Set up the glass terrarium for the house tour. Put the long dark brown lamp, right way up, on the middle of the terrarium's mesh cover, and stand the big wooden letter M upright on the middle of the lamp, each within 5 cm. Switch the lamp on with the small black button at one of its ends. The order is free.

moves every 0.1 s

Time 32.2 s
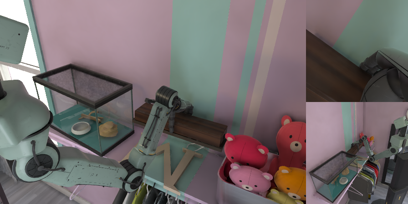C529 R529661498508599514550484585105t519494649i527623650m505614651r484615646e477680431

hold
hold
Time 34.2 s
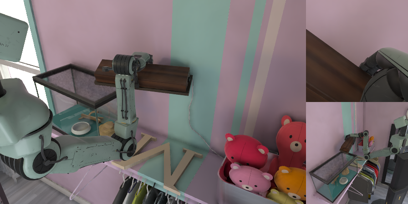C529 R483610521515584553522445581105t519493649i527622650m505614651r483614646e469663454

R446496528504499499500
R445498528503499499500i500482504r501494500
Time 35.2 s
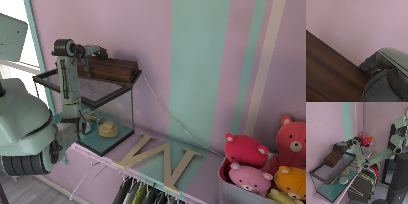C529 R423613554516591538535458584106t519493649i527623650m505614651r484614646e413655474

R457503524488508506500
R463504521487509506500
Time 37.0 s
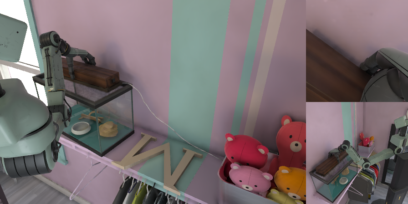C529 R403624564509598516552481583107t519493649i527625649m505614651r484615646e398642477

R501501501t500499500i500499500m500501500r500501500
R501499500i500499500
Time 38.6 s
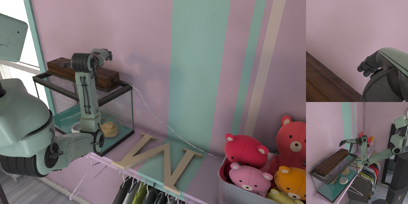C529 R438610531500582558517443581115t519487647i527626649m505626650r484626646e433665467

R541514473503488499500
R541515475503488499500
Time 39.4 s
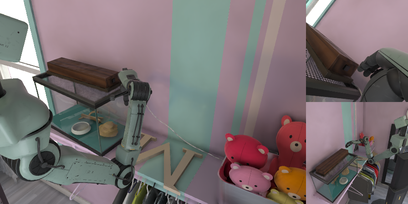C529 R466630516480579559476438575115t519487647i527626649m505626650r484626646e467682437

R503521502500489498500
R501513502500493499500
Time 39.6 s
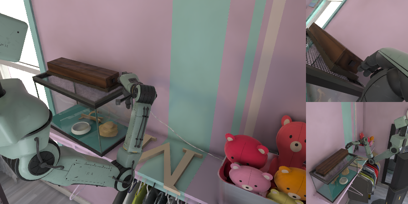C529 R466634517477579557470438573115t519487647i527626649m505626650r484626646e467684435

R501505501
hold
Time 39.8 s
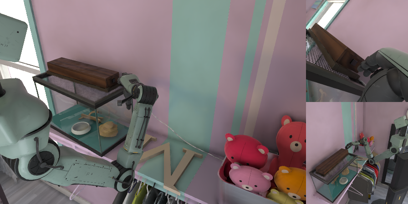C529 R466635517476579557469438572115t519487647i527626649m505626650r484626646e467684434

hold
hold
hold
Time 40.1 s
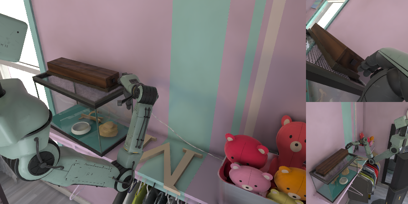C529 R466635517476579557469438572115t519487647i527626649m505626650r484626646e467684434

hold
hold
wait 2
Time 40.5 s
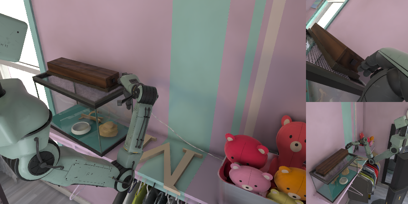C529 R466635517476579557469438573115t519487647i527626649m505626650r484626646e467684434

hold
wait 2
R497499504
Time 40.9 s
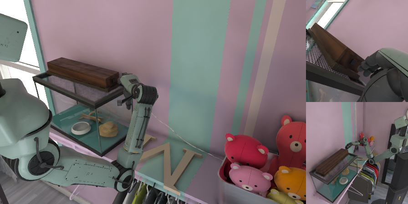C529 R466635517476579557469438573115t519487647i527626649m505626650r484626646e467684434

R494499508
R491500509
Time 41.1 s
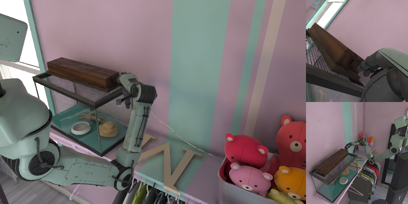C529 R465634519476579557469438573115t519487647i527626649m505626650r484626646e466683435

R490500507
R491500506
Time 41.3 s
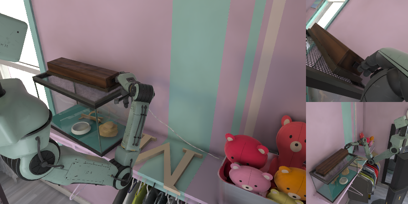C529 R463634521476579557469439573115t519487647i527626649m505626650r484626646e465684436

R493500504
R501500498
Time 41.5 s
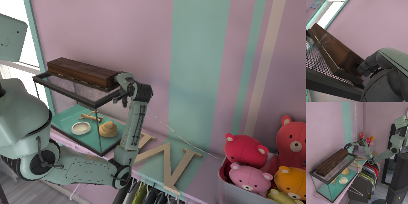C529 R462634521476579557469438573115t519487647i526625649m505626650r484626646e464684437

R510500493i501500500
R517500489
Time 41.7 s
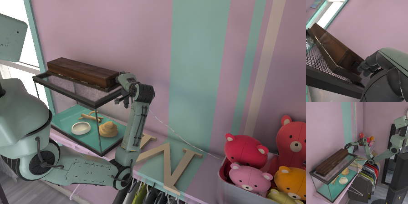C529 R464634519476579557469438572115t519487647i527625649m505626650r484626646e465684436

R519499488
R513499492
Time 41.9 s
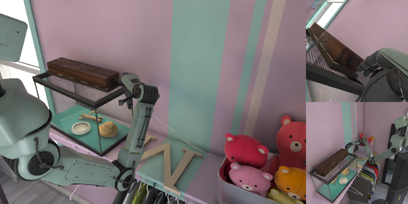C529 R468634517476579557469438572115t519487647i527625649m505626650r484626646e468683434

hold
R499500500
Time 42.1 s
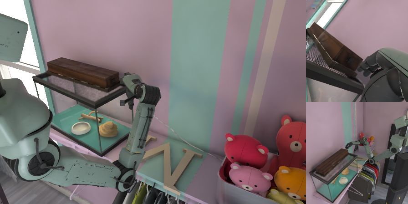C529 R469634516476579557469438572115t519487647i527625649m505626650r484626646e468683434

hold
hold
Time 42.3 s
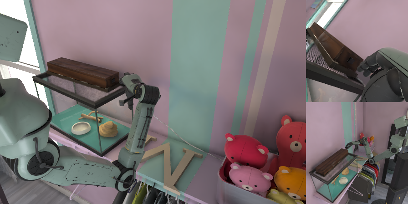C529 R468634517476579557469438573115t519487647i527625649m505626650r484626646e468683434

hold
hold
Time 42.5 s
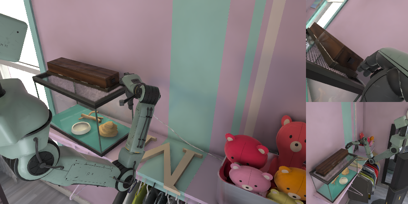C529 R469634517476579557469438573115t519487647i527625649m505626650r484626646e468683434

hold
hold
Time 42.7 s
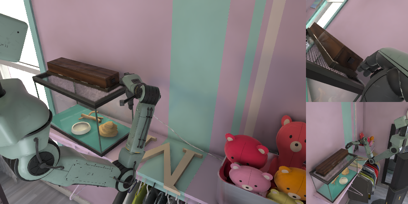C529 R469634516476579557469438573115t519487647i527625649m505626650r484626646e468683434

hold
hold
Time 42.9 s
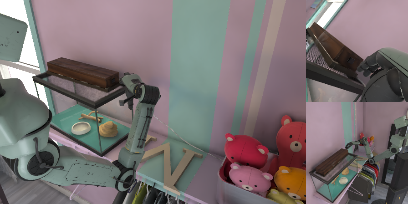C529 R469634517476579557469438573115t519487647i527625649m505626650r484626646e468683434

hold
R505501497499504501500t500506501i500494501m500497500r500498499
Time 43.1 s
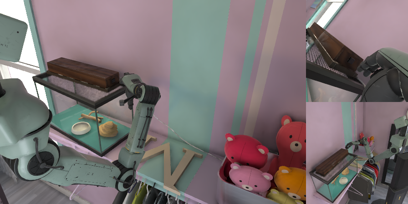C529 R469634516476579557470439573115t519487648i527625649m505625650r484625646e468683434

R510502494498509503500t500510501i500490501m500494500r500495499
R516504490497513504500t500512501i500489501m500491500r500492500
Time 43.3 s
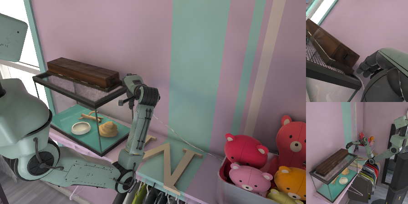C529 R472635515479579557478439576104t520495649i527616650m505621650r484621645e468684433

R520507487496516505500t500511500i500490500m500490500r500491500
R523512486494520506500t500510500i500490500m500490500r500490500
